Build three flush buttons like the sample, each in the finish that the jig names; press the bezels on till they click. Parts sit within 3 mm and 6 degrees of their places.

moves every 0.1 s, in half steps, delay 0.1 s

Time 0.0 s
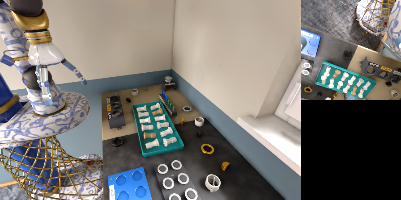C532 R424554361500600500486500599142t500418647i571541647m429541647e361481413

hold
R500494500
R500480500e500482500
R500464500e500464500
R500454500e500456500
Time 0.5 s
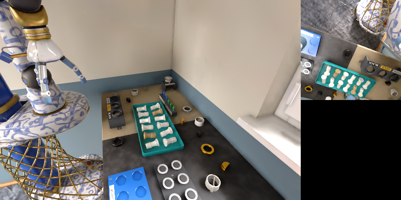C532 R424551361501600500486500599142t500418647i571541647m429541647e361479413

R500452500e500458500
R500456500e500460500
R500468500e501460498
Re503472499
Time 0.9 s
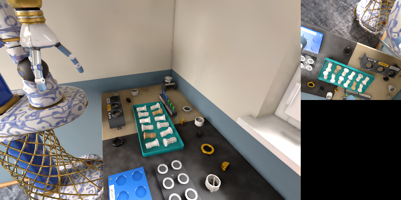C532 R424541361501600500486500599142t500418647i571541647m429541647e361470413

R500498500
hold
hold
hold
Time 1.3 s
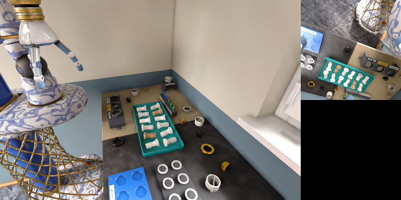C532 R424540361500600500486500599142t500418647i571541647m429541647e361467413

R503482499500504500500t500502500i498499500m502499500
R508466502500512500500t500508500i493496500m507496500
R521464508500530500500t500512500i490494500m510494500
R535468515500550500500t500511500i491495500m509495500
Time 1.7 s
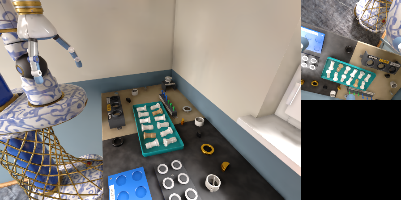C532 R425536361501600500494500600137t500423647i566538647m434538647e361467413

R547478518500564500500t500508500i491495500m509495500
R552488521500574500500t500506500i491495500m509495500
R556494523500580500500t500505500i491495500m509495500
R556498523500580500500t500505500i491495500m509495500
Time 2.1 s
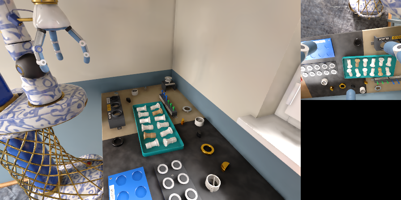C532 R435531366500600500543500590112t500435647i555532647m445532647e366466412

R556500521501580498500t500507500i491495500m509495500
R556500521501582498500t500508500i491494500m509494500
R556500523501582498500t500508500i491494500m509494500
R556500523498580499500t500508500i490494500m510494500
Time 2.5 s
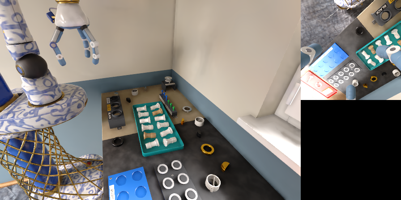C532 R448531371500600500587500549090t500443647i544525647m456525647e374467409

R554498522498580499500t500508500i496498500m504498500
R554498522501580498500t500508500i495498500m505498500
R556500523501582498500t500509500
R556500521501582498500t500505499i491495498m509495498
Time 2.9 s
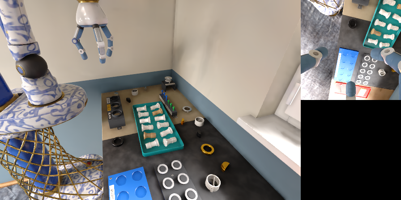C532 R460531376500600500599500490073t500453647i537522647m463522647e383468407

R556500523499580497500t500521494i472484489m528484489
R554498522499580497500t500502499i499499499m501499499
R554498522501580498500t500498501i508504502m492504502
R556502521501582498500
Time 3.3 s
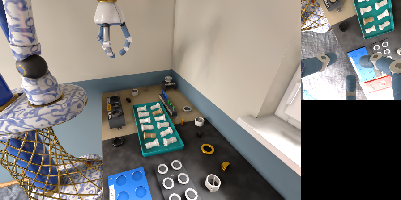C532 R472531381500600500576500435044t500465645i523514643m477514643e392470405

R556510521500580500500t500497501m492505502
R554522522500578500500
R550552520499574497500
R543582517499564497500
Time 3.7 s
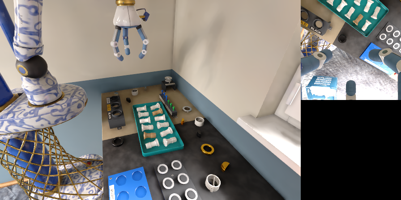C532 R484535386500600500525500403065t500459646i535520647m465520647e404474405

R528604511501542498500
R513618506501518498500
R502624501
R498624499
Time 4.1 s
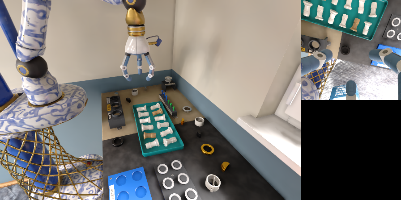C532 R490559388500600500499500400065t500459646i535520647m465521647e411478406

R497624501
R497624501
R499624502
R500622500
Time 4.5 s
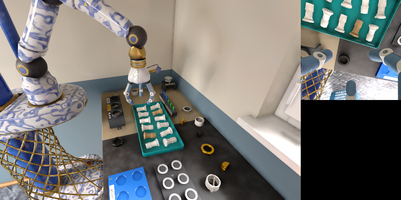C532 R490587388500600500499500400065t500459646i535520647m465521647e419483406

R500618500
R498614499
R500594500
R500568500
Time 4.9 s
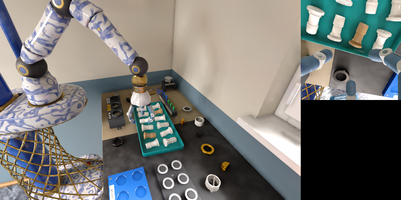C532 R490612388500600500500500400066t500459646i535520647m465521647e430493404

R499538502
R497516501
hold
hold
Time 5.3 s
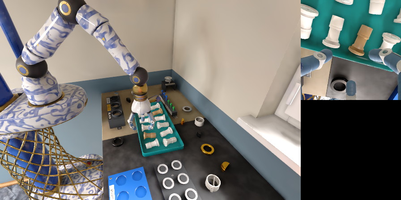C532 R489620388500600500500500400066t500459646i535520647m465521647e434498403

hold
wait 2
B503496500
B509489500
B516480500
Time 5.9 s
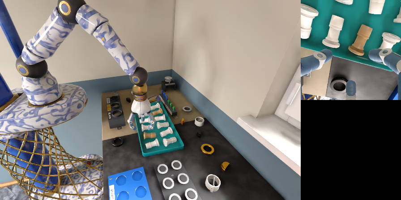C532 R490620388501600500500500400066t500459646i535520647m465521647e435498403

R504502497 B522473500
B527466500
B532460500
B536455500
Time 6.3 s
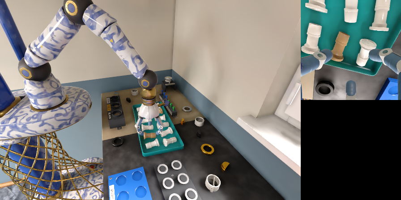C532 R500620378501600500500500400066t500459646i535520647m465521647e445498393

B539452500
B540450500
B542449499
B541450499
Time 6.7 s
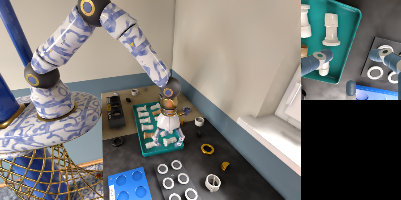C532 R520620359501600500500500400066t500459646i535520647m465521647e464498374

B540450500
B537453500
B534457500
B530463500
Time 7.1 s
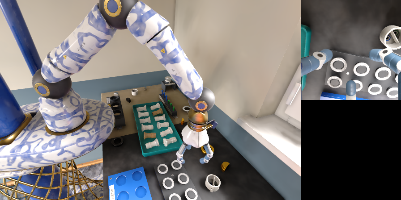C532 R540620339500600500500500400066t500459646i535520647m465521647e485498355

B525469500
B520476500
B513484500
B507492500
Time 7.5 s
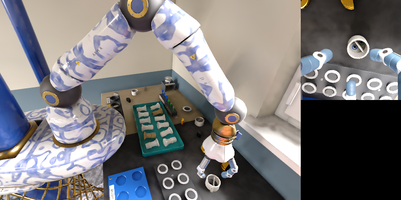C532 R553620327500600500500500400066t500459646i535520647m465521647e498498342

hold
hold
hold
hold
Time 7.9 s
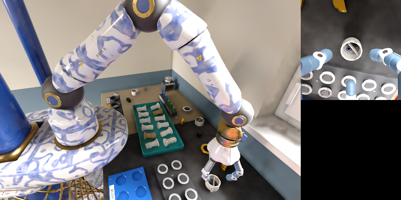C532 R555620325500600500500500400066t500459646i535520647m465521647e500498341

R500498500500488500500
R500498500500474500500
R502498501500460500500
R501498503500450500500
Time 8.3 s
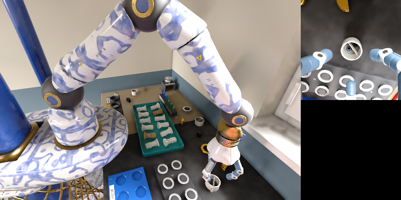C532 R555620325500600500509500400066t500459646i535520647m465521647e499498340

R500498500500446500500
R502500501500442500500
R502500501500442500500
R501500503500444500500
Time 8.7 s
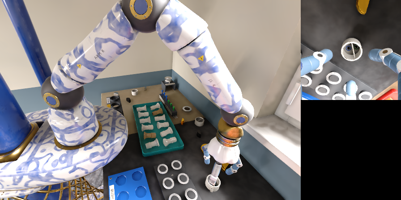C532 R555620326500600500548499412066t500459646i535520647m465521647e499498336

R501498503500444500500
R502498501500444500500
R502500501500444500500
R501500503500444500500
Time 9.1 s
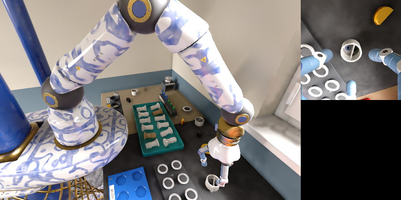C532 R556620326500600499580499440066t500459646i535520647m465521647e498498333

R501500503500444500500
R500500500500444500500
R502500501500444500500
R502500501500444500500
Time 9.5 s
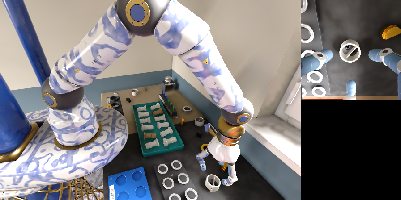C532 R556620326500600499598500480066t500459646i535520647m465521647e497499329

R502498501500444500500
R502498501500444500500
R501500503500442500500e495508473
R501502503500444500500
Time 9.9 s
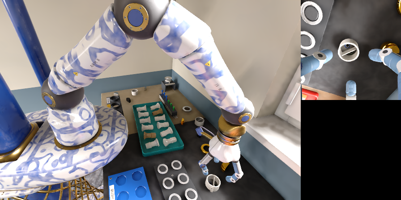C532 R556620327500600499597500523066t500459646i535520647m465521647e497499326

R502504501500444500500
R502506501500444500500
R502512501500444500500
R502520501500446500500
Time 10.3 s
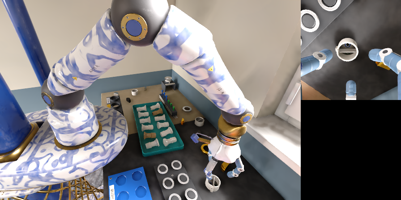C532 R556621327500600500579500562066t500459646i535520647m465521647e496502321

R501536503500460500500
R500546500500474500500
R500544500500488500500
R500534500
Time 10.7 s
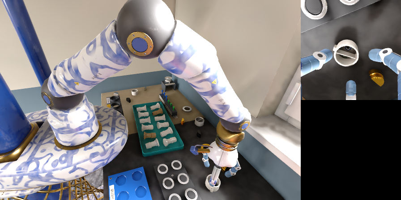C532 R557628327500600500555500583066t500459646i535520647m465521647e499507318

R500520500
R500510500
hold
R500500500
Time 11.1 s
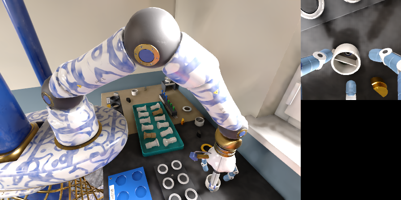C532 R556633327500600500554500584066t500459646i535520647m465521647e501510318

hold
hold
R495502496
R493506492503500499500
R494506490
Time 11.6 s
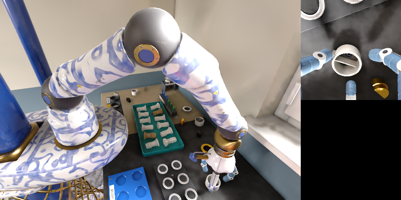C532 R556634327500600500555500584066t500459646i535520647m465521647e501510318

R495504493
hold
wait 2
Rt500505500i496498500m504497500
hold
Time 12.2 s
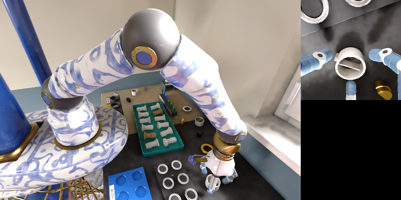C532 R555635325500600501555499584066t500459646i535520647m465521647e500511316

Rt500505500i496498500m504497500
Rt500505500i496498500m505497500
Rt500505500i496497500m505498500
Rt500505500i496497500m505498500
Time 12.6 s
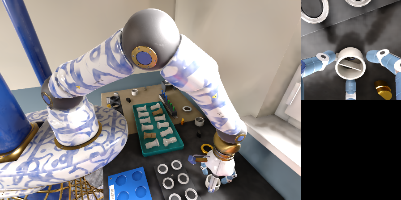C532 R555635325500600501555499584055t500465646i531518647m469517647e500511316

Rt500505500i496497500m505497500
Rt500505500i495498500m504497500
Rt500499500i495498500m500499500
Rt500505498i492496497m508495497
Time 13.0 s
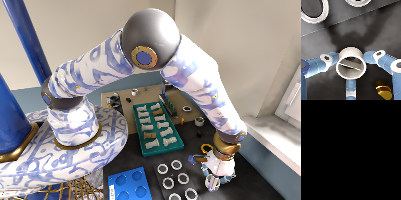C532 R555635325500600501555499584045t500470647i527515647m474516647e500511316

Rt500512496i486491494m516491493
Rt500518493i480488490m523488489
R500490500i481489491
R500474500m521488491
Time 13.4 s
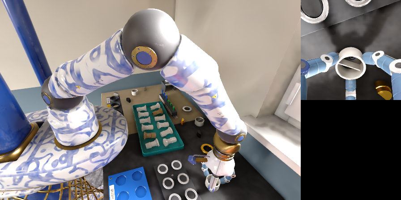C532 R555635325500600501555499584042t500471646i525514646m475515646e500511316

R498448499m520488491
R498420499t500516494
R495400506
R484388519499502502500
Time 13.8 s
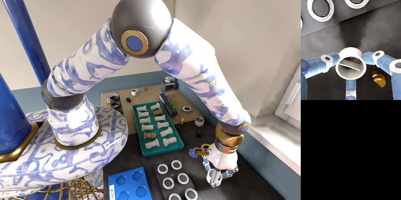C532 R555624325501600501555499584042t500471646i525514646m475515646e496504316

R469396540499508502500
R449420567499514502500
R433448585499520502500
R426470597499522502500
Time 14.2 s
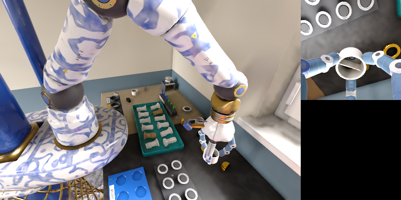C532 R549602334501600500559499580042t500471646i525514646m475515646e484488324

R421486602502522501500
R421498602502522501500e467468549
R421502602501522503500
R423502602501524503500
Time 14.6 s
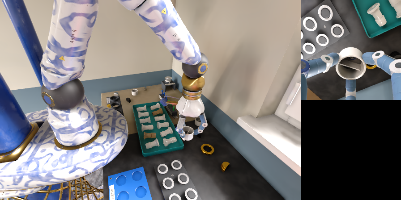C532 R532597356502600500572499569042t500471646i525514646m475515646e475478336

R422502604502524501500
R421502602502522501500
R422500600502522501500
R423500602502524501500
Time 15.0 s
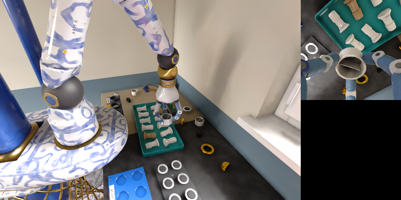C532 R515598378501600500583499556042t500471646i525514646m475515646e469474348

R420502603502524501500
R417502600502522501500
R409500589502522501500
R400500576502522501500
